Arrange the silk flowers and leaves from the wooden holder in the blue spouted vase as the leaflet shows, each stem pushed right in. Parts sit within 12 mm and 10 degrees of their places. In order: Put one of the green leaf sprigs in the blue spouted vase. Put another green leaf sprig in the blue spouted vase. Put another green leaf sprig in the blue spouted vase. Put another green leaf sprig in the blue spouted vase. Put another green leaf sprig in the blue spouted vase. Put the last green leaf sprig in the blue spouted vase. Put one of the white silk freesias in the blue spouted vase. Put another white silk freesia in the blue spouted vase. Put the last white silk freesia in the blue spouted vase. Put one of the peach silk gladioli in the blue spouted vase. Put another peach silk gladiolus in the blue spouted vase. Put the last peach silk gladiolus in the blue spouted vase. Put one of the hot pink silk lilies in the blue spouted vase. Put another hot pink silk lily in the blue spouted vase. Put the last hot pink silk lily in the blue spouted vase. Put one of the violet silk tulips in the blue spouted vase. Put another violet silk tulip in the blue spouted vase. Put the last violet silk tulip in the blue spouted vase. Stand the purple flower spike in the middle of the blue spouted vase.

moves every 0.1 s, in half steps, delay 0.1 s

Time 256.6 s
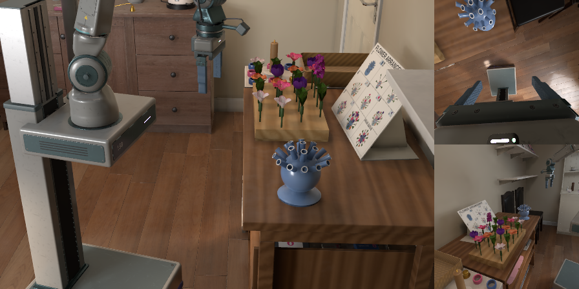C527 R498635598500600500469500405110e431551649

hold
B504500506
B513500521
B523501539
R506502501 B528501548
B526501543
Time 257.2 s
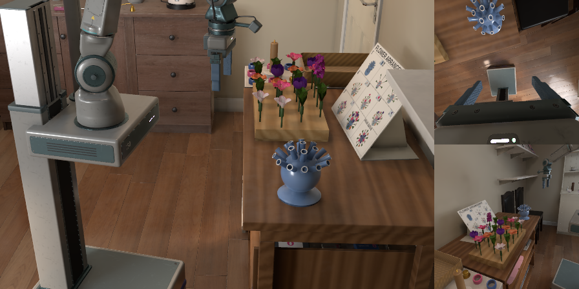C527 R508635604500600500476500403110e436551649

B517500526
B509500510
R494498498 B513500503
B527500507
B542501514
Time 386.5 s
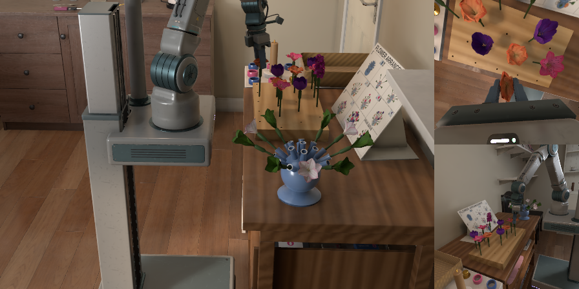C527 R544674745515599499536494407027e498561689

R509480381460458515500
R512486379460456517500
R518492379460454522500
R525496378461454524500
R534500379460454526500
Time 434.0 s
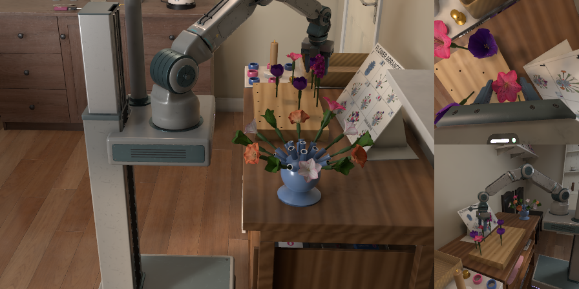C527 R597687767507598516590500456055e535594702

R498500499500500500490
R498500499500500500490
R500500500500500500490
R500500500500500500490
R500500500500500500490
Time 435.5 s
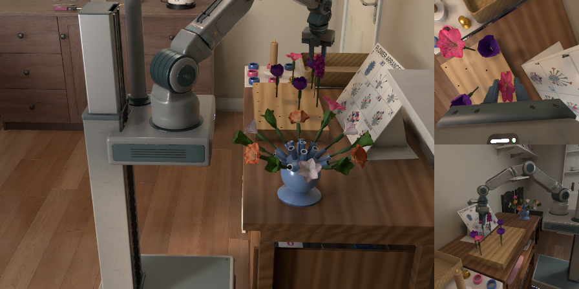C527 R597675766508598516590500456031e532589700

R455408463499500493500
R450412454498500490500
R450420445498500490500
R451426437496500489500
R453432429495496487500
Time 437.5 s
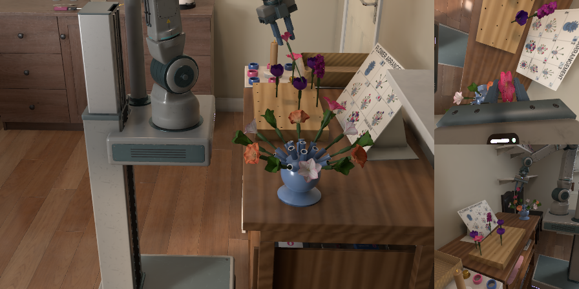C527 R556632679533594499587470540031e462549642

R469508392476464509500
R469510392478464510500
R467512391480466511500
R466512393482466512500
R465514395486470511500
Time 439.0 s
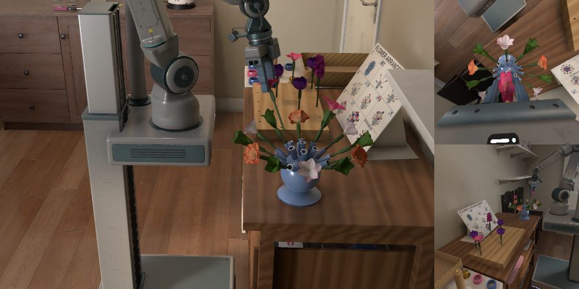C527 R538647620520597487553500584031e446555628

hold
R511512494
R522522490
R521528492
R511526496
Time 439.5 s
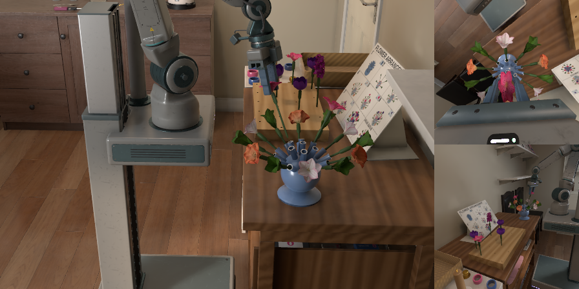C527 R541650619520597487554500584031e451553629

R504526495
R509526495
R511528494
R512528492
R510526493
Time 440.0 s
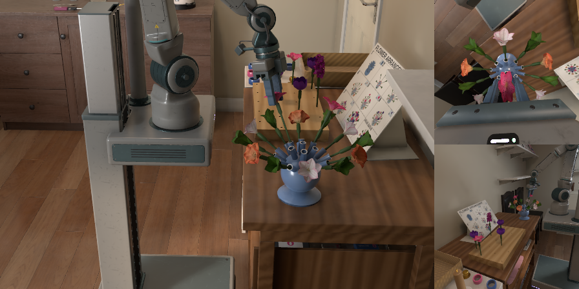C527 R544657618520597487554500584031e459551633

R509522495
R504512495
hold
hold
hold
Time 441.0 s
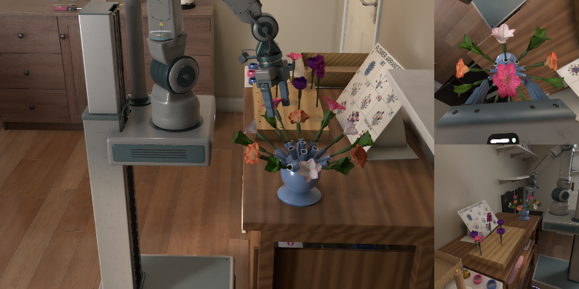C527 R545662617520597487554500584080e466550636

hold
R502500501
hold
hold
R493476506
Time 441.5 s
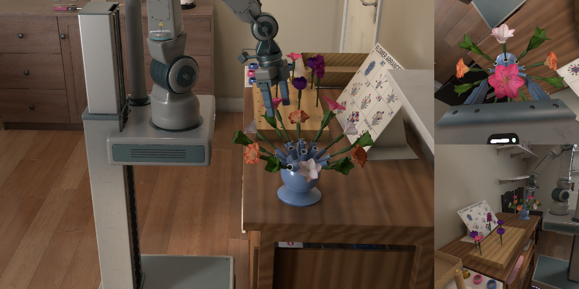C527 R545661617520597487554500584083e466550636

R486452511
R482444521
R489452535500502500500
R502464564503510499500
R512478593503518497500
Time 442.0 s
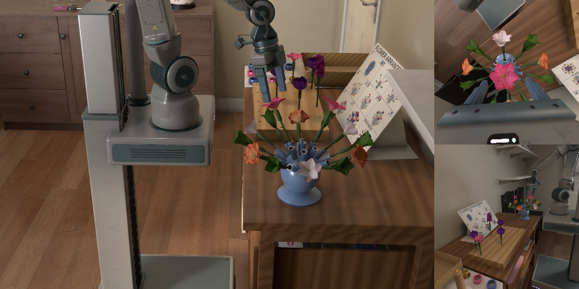C527 R543651621520597487554500584083e454552631

R518490608506528496500
R521498612509538495500
R522502613512548492500
R522506613515556491500
R522508614517560490500
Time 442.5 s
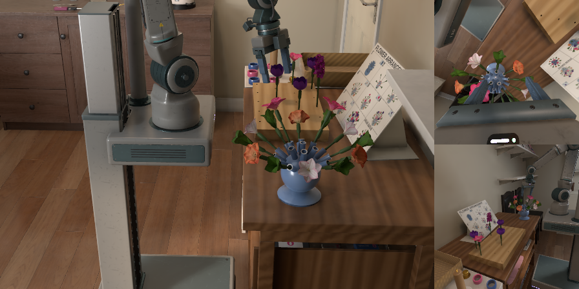C527 R547648648521597486576493565083e459550638

R524510613519560491500
R524512613522558490500
R526514614522558490500
R524514613522560490500
R524516613523560493500
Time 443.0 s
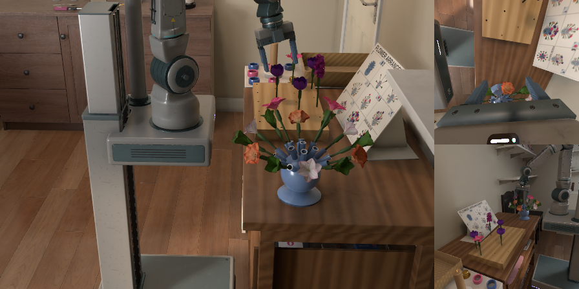C527 R553650678524597490596478515083e472548649

R524516613525558493500
R525518612525558493500
R523518611524558495500
R524518613524558495500
R525518612526560496500e543520567
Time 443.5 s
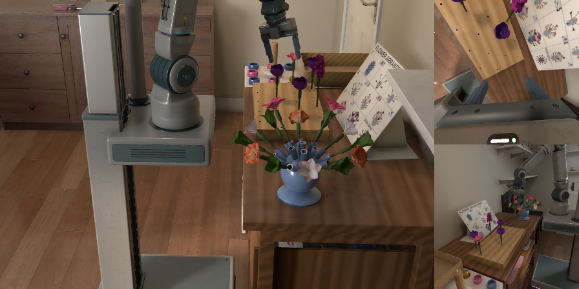C527 R560655707526596497587475458083e487551663

R523520611525558498500
R523518611525552498500
R523518611524544500500
R523518611522534499500
R523518611518524499500
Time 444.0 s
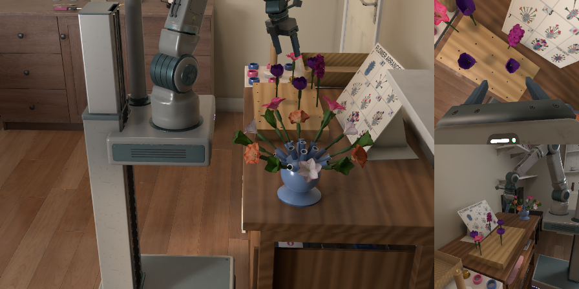C527 R566660737528596504556487418083e497557681

R522516613513512499500
R523514611512504499500
R523512611510500498500
R523512611508498497500
R523516611505498498500
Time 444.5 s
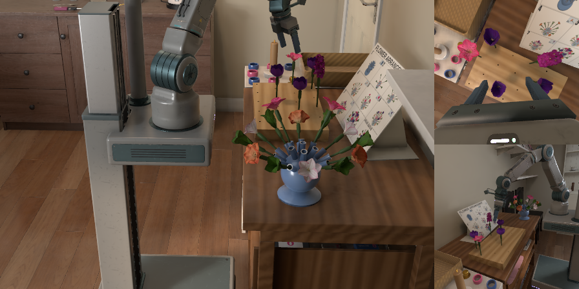C527 R572664767530595512546497411083e506569698

R523520611504498500500
R524526605
R523530596
R518534569
R513534541503500499500
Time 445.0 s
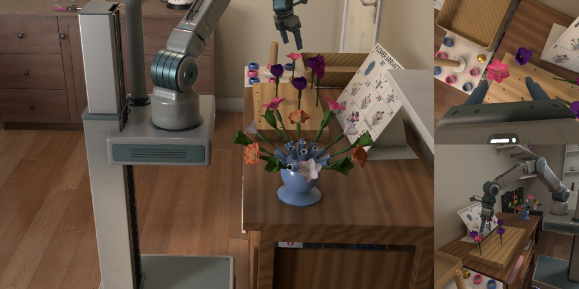C527 R578670795530594515547499411083e513589716

R507520514
hold
hold
hold
hold
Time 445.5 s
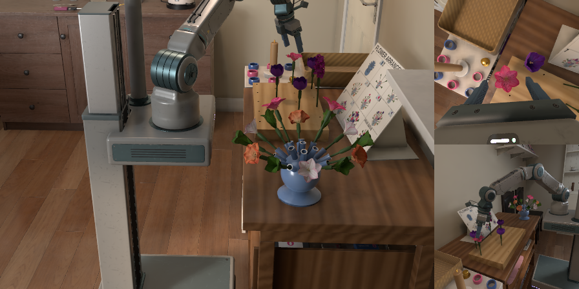C527 R579674800530594516546500411083e515596720

R505518502
R508538506
R510548507500498500500
R507544503
R505536502
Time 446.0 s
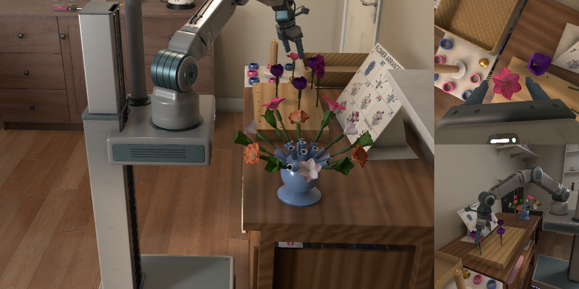C527 R581682801530594516547500412083e517600722

R504530502
R502518501
R501506498
hold
R500498500500500500460
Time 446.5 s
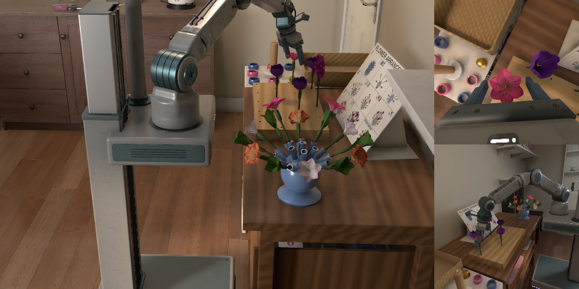C527 R582687802530594516547500412083e518603723

R500500500500500500460
R500500500500500500460
R500500500500500500490
R500500500500500500490
R500500500500500500490
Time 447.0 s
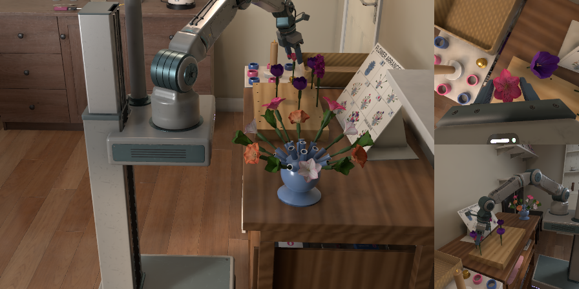C527 R582687802530594516547500412056e518603723

R500500500500500500490
R500500500500500500490
R500500500500500500490
R501500498500500500490
R501500498500500500490
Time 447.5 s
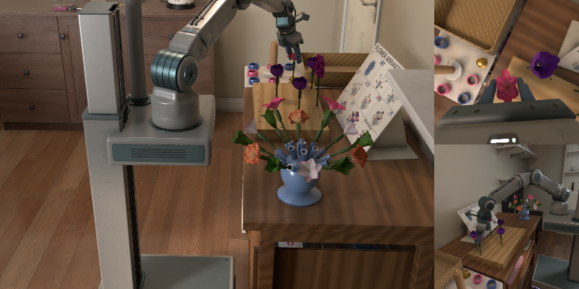C527 R582687802530594516547500412044e518604723

R501500498500500500490
R500500500500500500490
R500500500500500500490
R500496500500500500490
R500476500500500500490
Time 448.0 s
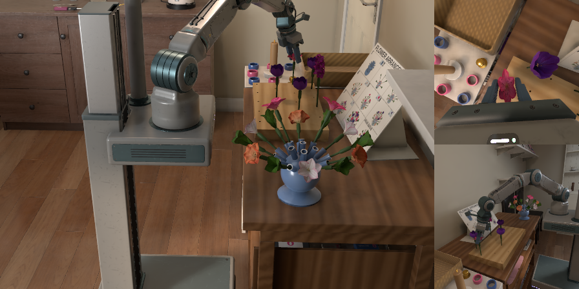C527 R582687802530594516547500412035e518603723

R499450497501500498490
R499434493501500498490
R499430482500500500490
R499430454499500502490
R497430427
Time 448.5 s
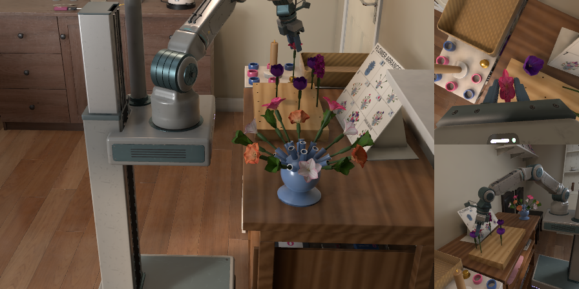C527 R582673799530594516547500412031e516597720

R496432411501502503500
R496438404502506505500
R497444403504508506500
R497446398506512507500
R497448398507518510500
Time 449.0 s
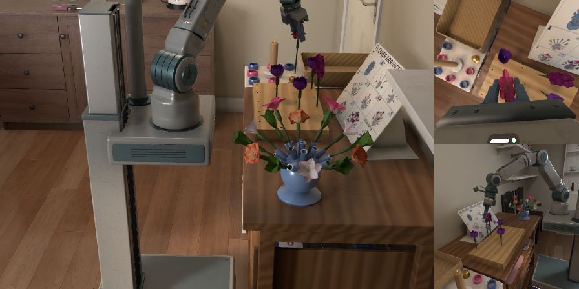C527 R581657775528594518543504410031e512575702

R498452396508522512500
R499456394508526512500
R499458394509530515500
R497462394508532517500
R499466393507534518500
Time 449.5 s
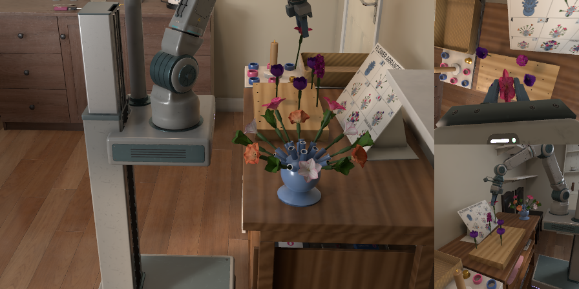C527 R580645747522595520521515403031e506561682

R500468391507536518500
R499472388507536518500
R499476388505536519500
R500478386503534519500
R501482389503534517500
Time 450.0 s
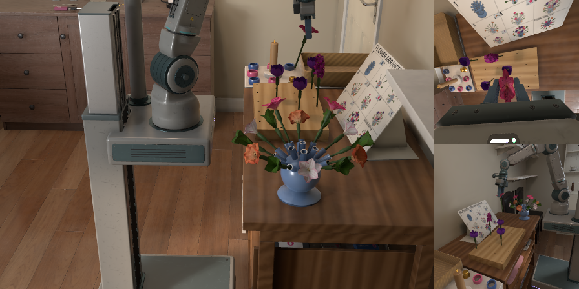C527 R580637718513597520486522403031e499554668

R500486386502536516500
R498488385500536515500
R498490385501536513500
R498494385499536513500
R496496385497534512500
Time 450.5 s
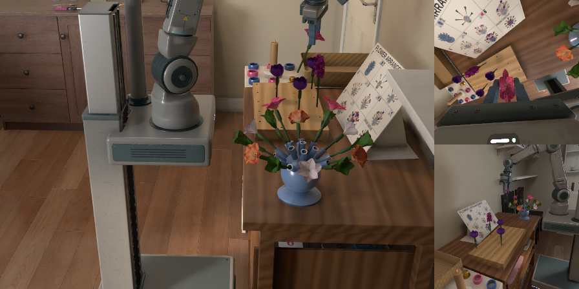C527 R579634688506598519453520414031e494551659

R494498384495534511500
R494500384496536509500
R492502385497536507500
R492504385497536507500
R487504385495536507500
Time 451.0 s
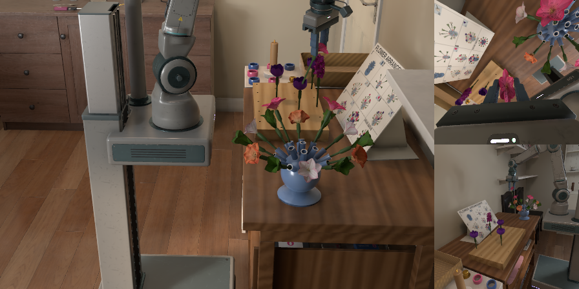C527 R577634658503599515426513434031e492550653

R487506385496534505500
R485506386495534502500
R483506385495534502500
R482506387496534500500
R482508387498530499500
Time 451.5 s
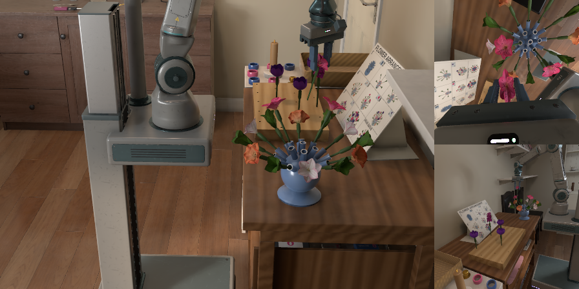C527 R573635627504599511409508460031e492550649

R479510388499524497500
R478512387497520497500e521506487
R475514388497516497500
R476518391497510497500
R473524392498506499500
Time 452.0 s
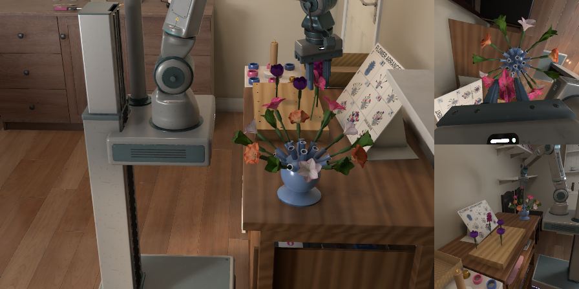C527 R567638598508599508403510478031e496552645

R474530401498504499500
R481534430
R487532459
R494520484
R499508497
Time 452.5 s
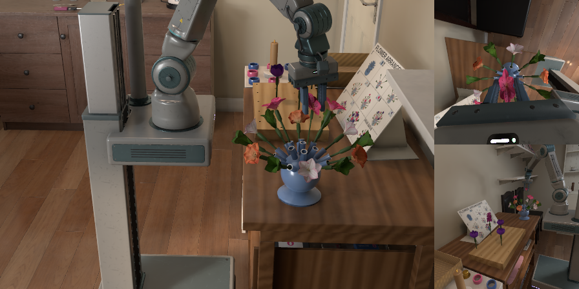C527 R562646579509599508402510481031e505555638

hold
hold
R500500500
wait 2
R494514508
R489526515
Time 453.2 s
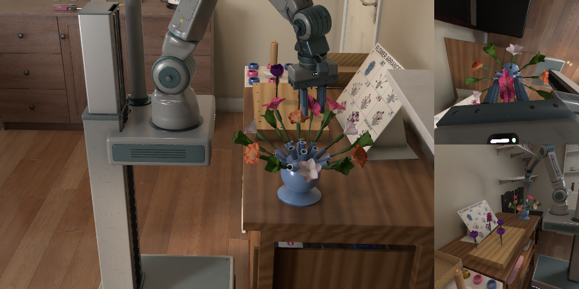C527 R562647579509599507402510480031e505555638

R490530513
R497528507
R499528506
R500526511
R501526513
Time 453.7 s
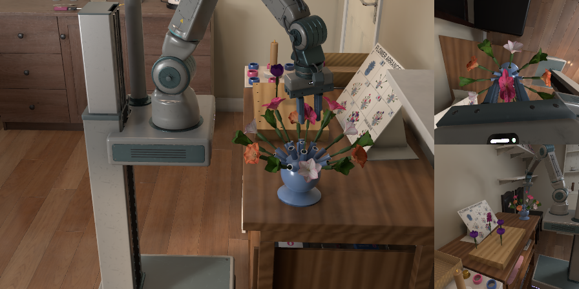C527 R560654582509599508402510480031e506556638

R501528513
R501526512
R500522511
R499514506
hold
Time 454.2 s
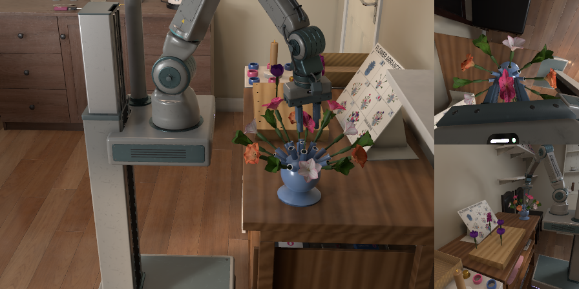C527 R561660585509599507402511480031e508556638

hold
hold
R500508504500500500540
R500508504500500500540
R502504501500500500540
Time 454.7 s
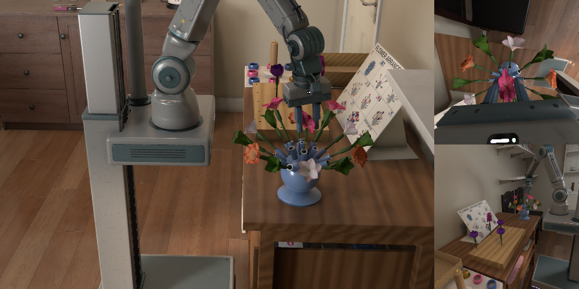C527 R560661585510599508402511481046e508556638

R500498500500500500523
hold
hold
hold
hold
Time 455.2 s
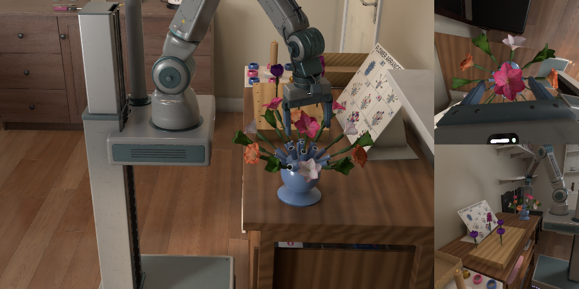C527 R561661586510599508403511481094e508556638

R499476493
R497452488
R499440493
R502444510499498502500
R512452542499494502500
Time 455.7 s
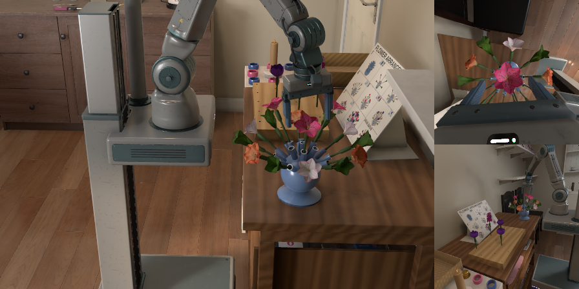C527 R560653584510599508402511481094e504555639

R518464573499490502500
R522476595498482504500
R522486604498472505474
R522494608498460505500
R520500609498450505500
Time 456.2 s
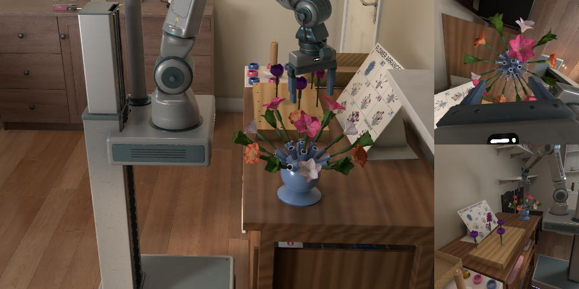C527 R565645603506600507406508467089e495552645

R518504608498446505500
R518506608499442506500
R515508609502442505500
R513512609502442505500
R511514610503442503500
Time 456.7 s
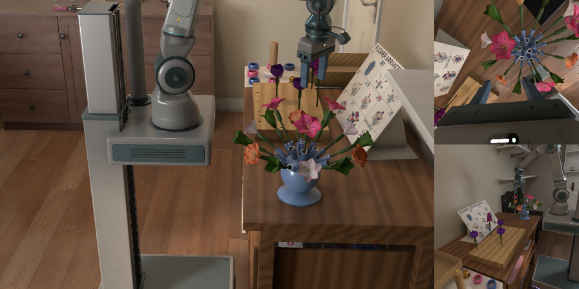C527 R570646631497600506432503426068e494551650

R511516610504442500500
R511518610505442498500
R510520607504442495500
R509522609505444493500
R507522608505444489500
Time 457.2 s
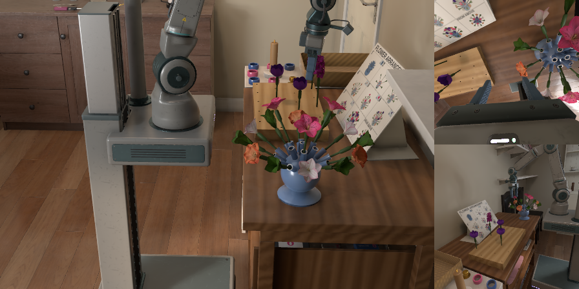C527 R573650660494600506480505402068e498552655

R507522608506442487500
R507524608504442486500
R507524608503444484500e511508533
R507524608503446484500
R504524609503450484500
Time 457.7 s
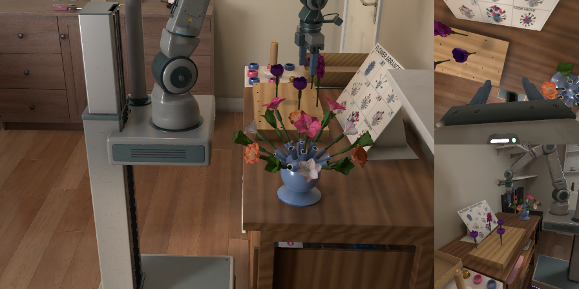C527 R575657689502600508532507406068e501554662

R505526607500458485500
R504528605499470487500
R503532606501480487500
R502538599501490492500
R502544589502496495500
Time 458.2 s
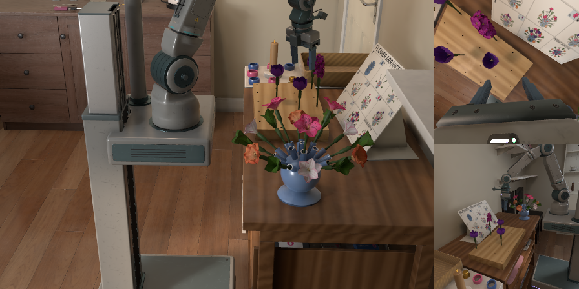C527 R576664717511599510563501422068e507558673

R504544561
R503538534501500498500
R501522512
R501508503
hold
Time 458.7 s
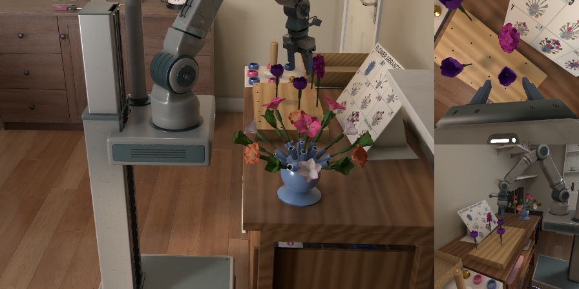C527 R577674732514599511564499423068e513564682

hold
hold
R502522501
R504546500
R506558501
R504554502502500501500
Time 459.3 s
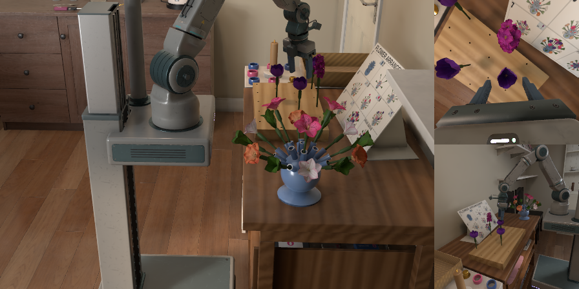C527 R577679732514598511564500423068e515566684

R501546503
R502538501
R501522503
hold
hold
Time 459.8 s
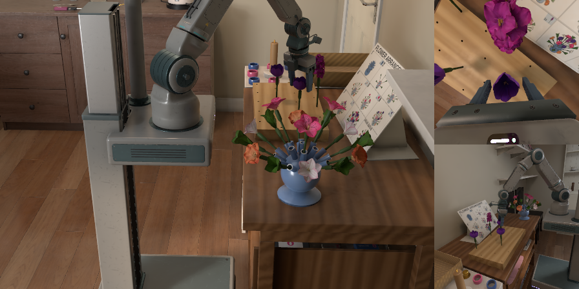C527 R578690732513598511564500423068e520571687

R500498500500500500460
R500500500500500500460
R500500500500500500460
R500500500500500500490
R500500500500500500490
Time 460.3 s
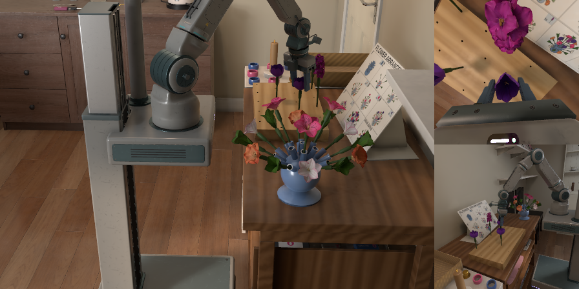C527 R578690732513598511564500423046e520571687

R500500500500500500490
R500500500500500500490
R501500498500500500490
R500500500500500500490
R500500500500500500490
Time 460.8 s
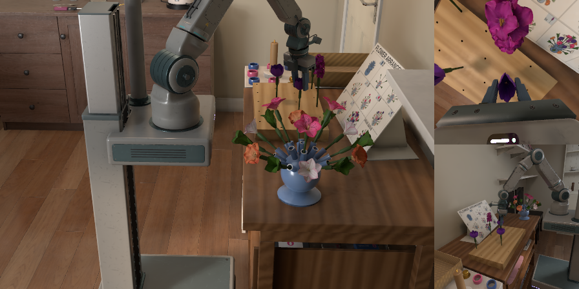C527 R578690732513598511564500423034e520571687

R500498500500500500490
R500498500500500500490
R500500500500500500490
R500500500500500500490
R500496500500500500490
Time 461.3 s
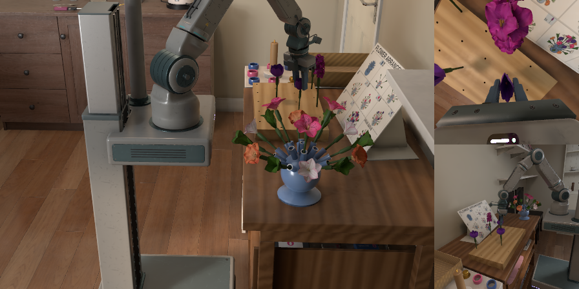C527 R578690732513599511564500423026e520571687

R501474498500500500490
R499452497500500500490
R498438495
R499434487
R498432460496496500500
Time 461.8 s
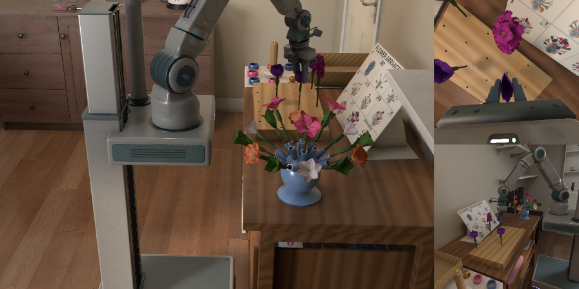C527 R578681732513598511564500423024e517567684

R496432430490492498500
R494436410484482497500
R493440401478474499500
R495444397475468502500
R496446395473464501500
